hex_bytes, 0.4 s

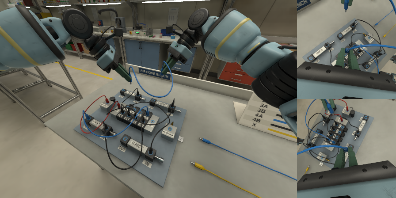R 73 200 434, -57 82 -11, -19 0 98, 12. L -86 201 375, 57 82 10, 18 0 -98, 12. Base. Head -1 41. Camera 427, 0 65 76, 100 0 0

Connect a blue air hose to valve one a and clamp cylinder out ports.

800800800800800800FFF800800800800800800FFF83A8B088B800800
